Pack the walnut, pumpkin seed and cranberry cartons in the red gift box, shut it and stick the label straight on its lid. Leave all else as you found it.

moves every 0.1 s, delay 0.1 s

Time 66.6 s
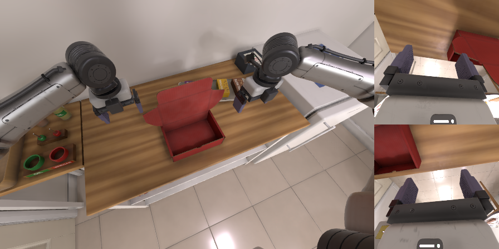C560 R554601329500600500592500539094e630567300 L450598316500600500592500540094e397563255

hold
R500498500 L500498500
R500494500e500494500 L500494500e500494500
R500487500e500486500 L500487500e500487500
R500481500e500481500 L500481500e500481500
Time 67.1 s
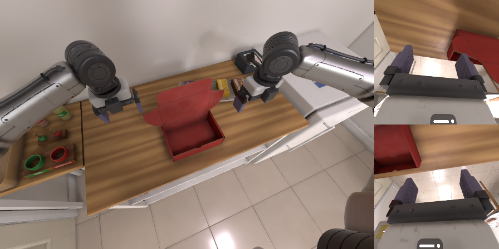C560 R554600329500600500592500539094e630567301 L450598316500600500592500540094e397564255

R500476500e500479500 L500477500e500478500
R500474500e499477501 L500473500e500476500
R500475500e500477500 L500474500e500476500
R500478500e500478500 L500478500e500477500
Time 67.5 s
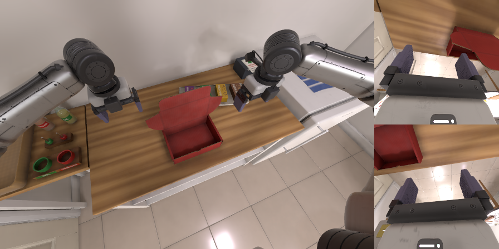C560 R554599329500600500592500539094e629567301 L450596316500600500592500540094e397564255

R500478500e500478500 L500478500e500478500
R500478500e500478500 L500478500e500478500
R500478500e500478500 L500479500e500478500
R500479500e500478500 L500479500e500479500
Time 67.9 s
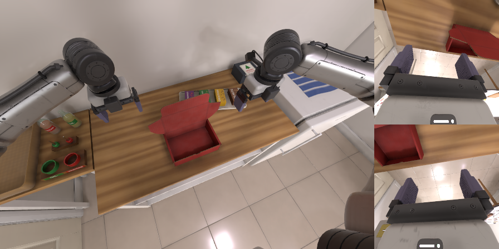C560 R554599329500600500592500539094e629567301 L450596316500600500592500540094e397564255

R500479500e500478500 L500479500e500479500
R500479500e500478500 L500478500e500478500
R500478500e500478500 L500478500e500478500
R500478500e500478500 L500478500e500478500
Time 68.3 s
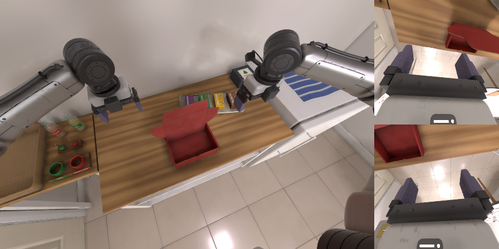C560 R554599329500600500592500539094e629567301 L450597316500600500592500540094e397564255

R500480500e500479500 L500480500e500479500
R500484500e500481500 L500484500e500481500
R500490500e501485500 L500490500e500487500
hold
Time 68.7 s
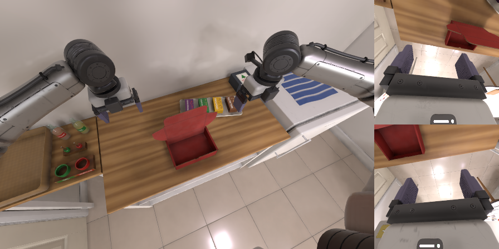C560 R554600329500600500592500539094e629567301 L450597316500600500592500540094e397564255

hold
hold
hold
hold
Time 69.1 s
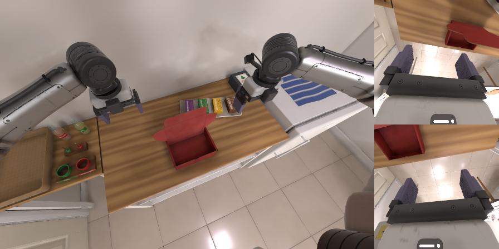C560 R554601329500600500592500539094e630567300 L450598316500600500592500540094e397564255

B502500500
B511500500
B526500500
B539499500
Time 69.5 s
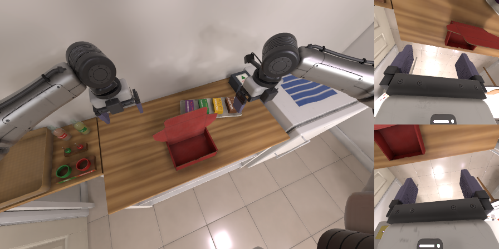C560 R554601329500600500592500539094e630566300 L450599316500600500592500540094e397563254

B543499500
B537500500
B522500500
hold
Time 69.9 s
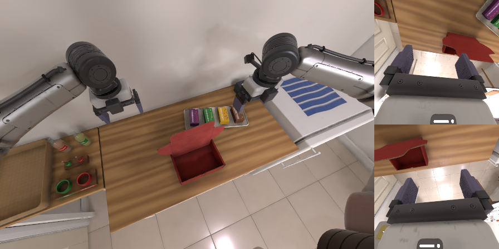C560 R554601329500600500592500539094e630567299 L450598316500600500592500540094e398564253

hold
hold
hold
hold
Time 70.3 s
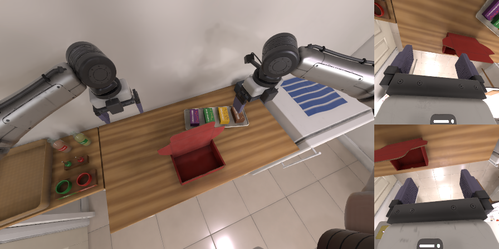C560 R554601329500600500592500539094e630566301 L450598316500600500592500540094e397564255

hold
R504512507500501500468 L499509495500501499460
R509524515500503500500 L499518491501503497460
R513533520500504500500 L498526487501504495460
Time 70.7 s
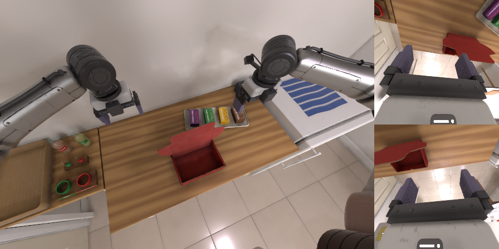C560 R555604331500600500592500538094e630567300 L449601315501600500592499539094e396564254

R514537523500504500500 L498529486501504495500
R515539525500505500500 L498531486501504495500
R516539526500505500500 L498531486501504495460
R516539525501505500500 L498530485501504495460
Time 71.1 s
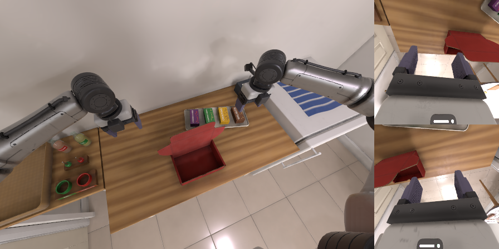C560 R561620341500600499595500532068e631572299 L449613309509600502594491533072e391573249

R515539525501505500500 L498530485501504495460
R514539525501505500500 L497530485501504495460e489516484
R514539525500504500500e492510506 L497530486501505495460
R514539525500504500500e491508507 L498530485502505495460
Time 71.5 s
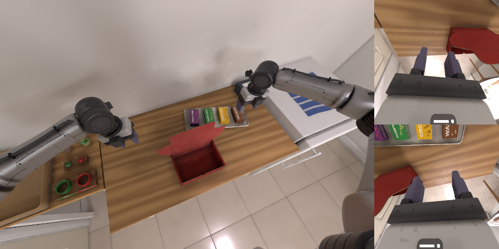C560 R567637352500600500597500525062e629577300 L448626302516599503595484527036e386581242

R515538525501505500500 L498530485502504495500
R515539525501505500500 L498530485502504495500
R514537524500505500500 L498529486501504495500
R511530520500504500500 L498524489501503496500
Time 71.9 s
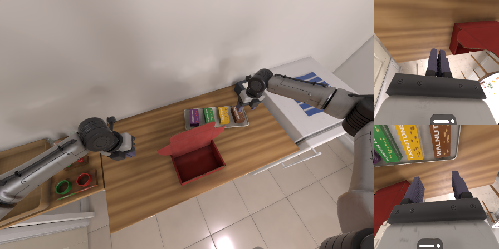C560 R574654363500600499598500518062e625582303 L447639296523597504595476520000e382589234

R508522515 L498517492501502497500
R504512509501501500500 L499509495
R501505503 L500504498
hold
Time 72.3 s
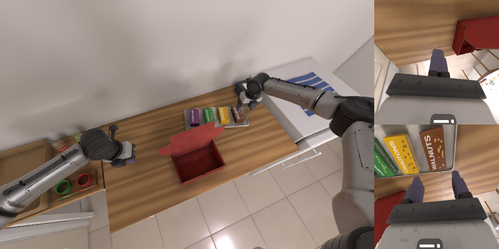C560 R577662368500600500599500515062e620587306 L447646293527596504595473517000e381594229

hold
hold
R499515507
R498531514
R496537513
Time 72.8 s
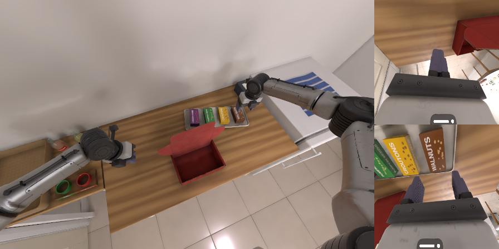C560 R577664370500600500599500515062e619588306 L447646293527596504595473517000e381594229

R497534510500500500496
R500530506
R500526502e487511503 L500500500
R500519500
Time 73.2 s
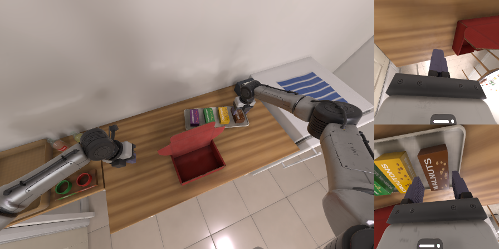C560 R576679374500600499599500515062e610596309 L447646293527596504595473517000e381594229

R500512500
R500506500500500500496
hold
R501500500500500500496
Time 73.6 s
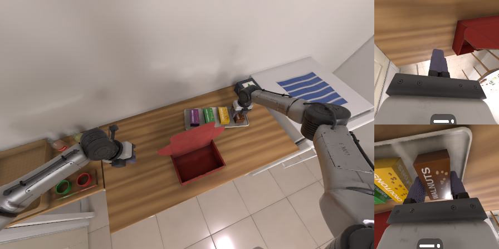C560 R576685374500600500599500515054e607599310 L447646293527596504595473517000e381594229

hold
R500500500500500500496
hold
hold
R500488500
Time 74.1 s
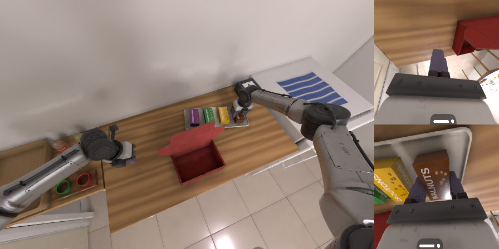C560 R576685374500600500599500515051e607599310 L447646293527596504595473517000e381594229

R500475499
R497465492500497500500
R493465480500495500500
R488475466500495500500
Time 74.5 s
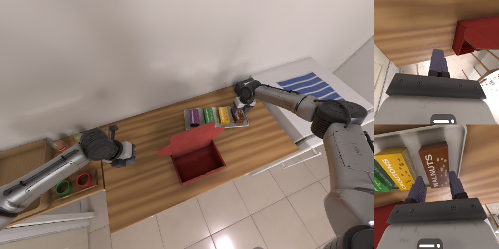C560 R575674372500600500598500518052e612594309 L447646293527596505595473517000e381594229

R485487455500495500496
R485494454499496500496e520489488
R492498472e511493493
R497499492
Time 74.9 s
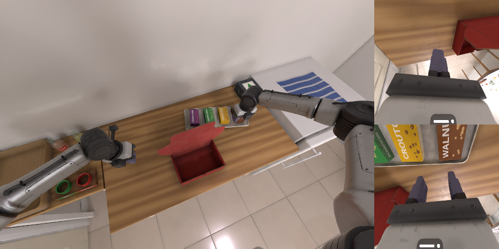C560 R570668354500600500597500524048e623588304 L447646293527596504595473517000e381594229

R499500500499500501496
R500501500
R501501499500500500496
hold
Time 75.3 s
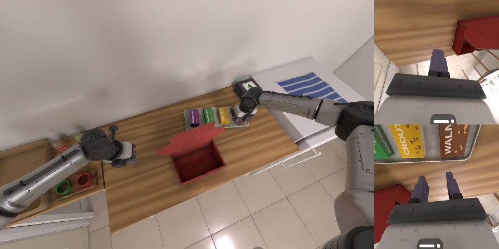C560 R570669354500600500597501524037e624588303 L447646293527596504595473517000e381594229

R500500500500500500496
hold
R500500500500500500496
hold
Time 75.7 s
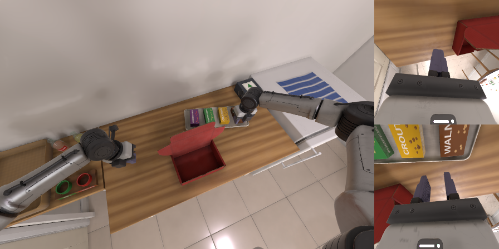C560 R570669354500600500597500524029e624588303 L447646293527596504595473517000e381594229

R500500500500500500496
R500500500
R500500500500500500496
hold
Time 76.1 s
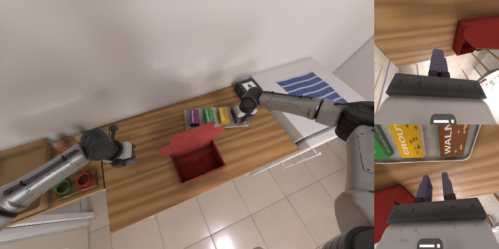C560 R570669354500600500597500524021e624588303 L447646293527596504595473517000e381594229

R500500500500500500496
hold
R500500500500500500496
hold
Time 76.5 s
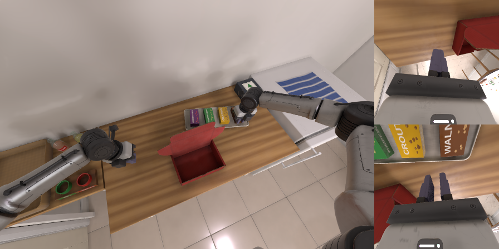C560 R570669354500600500597500524013e624588303 L447646293527596504595473517000e381594229

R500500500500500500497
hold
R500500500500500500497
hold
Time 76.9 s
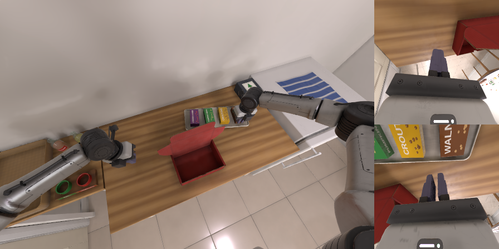C560 R570669354500600500597500524005e624588303 L447646293527596504595473517000e381594229

R500500500500500500497
R502500505500501500540
R506499514500502500540
R510498524500503500540
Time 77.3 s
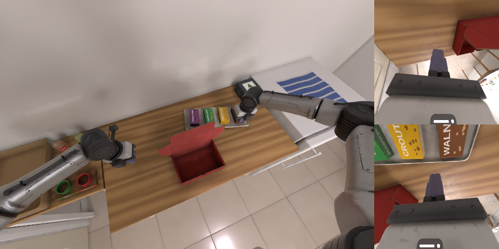C560 R570669355500600500597500523000e623588303 L447646293527596504595473517000e381594229

R513498531500505500540
R512499529500505500540
R510499523500503500540
R507499515501502500533
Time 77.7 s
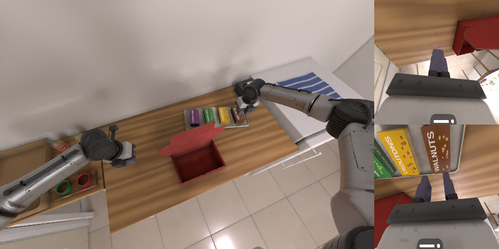C560 R575668367500600499599501517034e619589306 L447646293527596504595473517000e381594229

R504499508
hold
hold
hold
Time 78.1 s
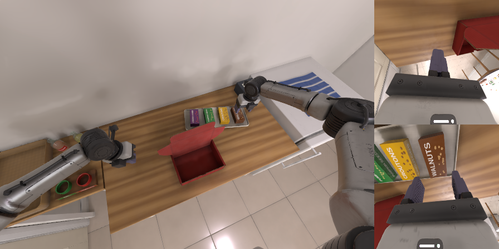C560 R577668370500600500599500515062e618589307 L447646293527596504595473517000e381594229

hold
R499517507
R497534513500500500496
R496538510
R499532505
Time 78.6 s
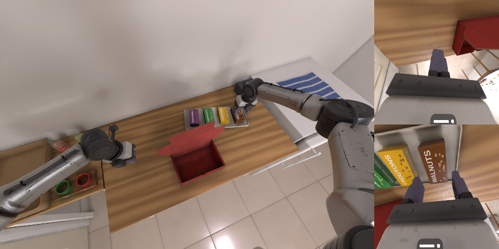C560 R576675373499600500599500515062e613594309 L447646293527596504595473517000e381594229

R502523501500500499500
R501514500500500499496
R499506500
R500502500500500500496
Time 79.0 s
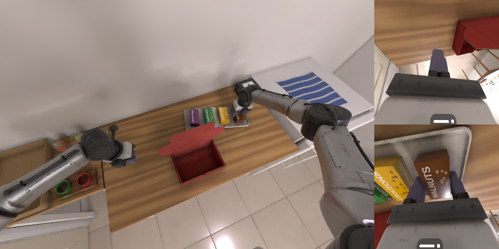C560 R576685374500600500599500515054e607600310 L447646293527596504595473517000e381594229

hold
R501500500500500500496
hold
hold
R500488500e505490501
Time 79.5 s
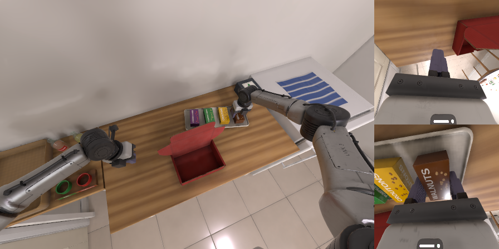C560 R576685374500600500599500516051e607600310 L447646293527596504595473517000e381594229

R500475499e512482500
R500464492500498500500
R499464480500495500500
R494474465500495500500
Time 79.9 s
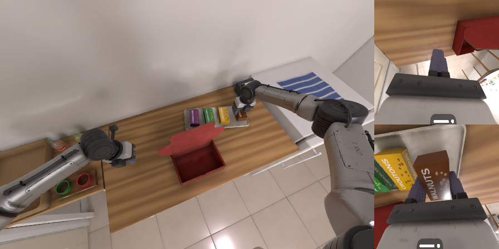C560 R576674371500600501598500518051e612593309 L447646293527596504595473517000e381594229

R489486454499496501500
R484492449499497501500
R483494449499498500500
R481494450499498500500
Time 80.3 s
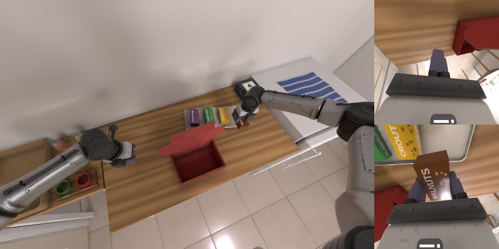C560 R571667352500600501597500523051e625588302 L447646293527596504595473517000e381594229

R479494451
R477494452500498500500e506497495
R476494452e503497498
R475493453499498500500
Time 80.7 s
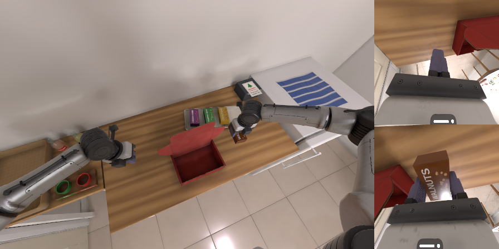C560 R562665331500600501597500526051e629586298 L447646293527596504595473517000e381594229

R473493454499498500500
R471494455
R468494457500498501500
R466494459
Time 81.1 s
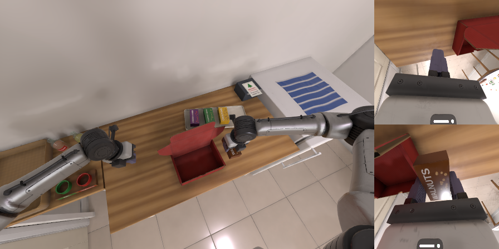C560 R551662311500600501596500528051e628588300 L447646293527596504595473517000e381594229

R463495463499498500500e470514519
R459497468499497500500e461516522
R454498474500497500500e454519523
R451501484500497500500e448519521
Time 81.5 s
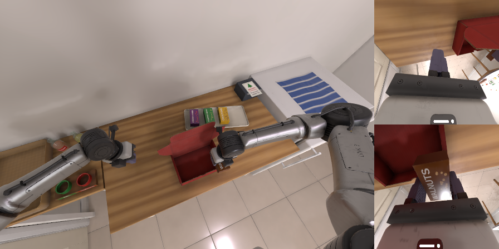C560 R534660296500600500595500532051e615594307 L447646293527596504595473517000e381594229

R449504495500497500500e446517518
R448506504499497500500e447514515
R450508509500497500500e451512511
R460505504500497501500e460508507
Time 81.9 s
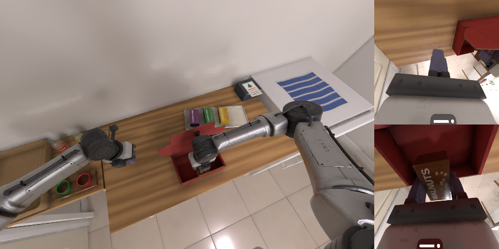C560 R512662294501600500593500536051e592602315 L447646293527596504595473517000e381594229

R472502497
R486500496
R494500497
hold
